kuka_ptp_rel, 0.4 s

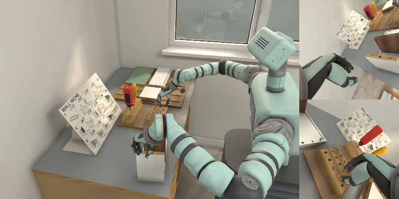R joints 46 70 -41 105 79 -64 43, 538 -285 108, 1 0 -100, 94 34 1, 20, tips 13 24 105, 20 56 106, 5 56 106. L joints 64 90 -43 115 105 -73 46, 498 296 265, 0 0 -100, -94 34 0, 20, tips 12 -23 104, 20 -55 105, 6 -56 106. Torso joints 242. Base. Camera 295 938 912, 22 -82 -52, -97 -25 -2

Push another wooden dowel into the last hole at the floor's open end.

R: PTP_REL {A1 -2.08, A2 -1.40, A3 -0.55, A4 -0.82, A5 -3.14, A6 2.23, A7 -0.61}
R: GRIP(19.8)
L: GRIP(20.7)
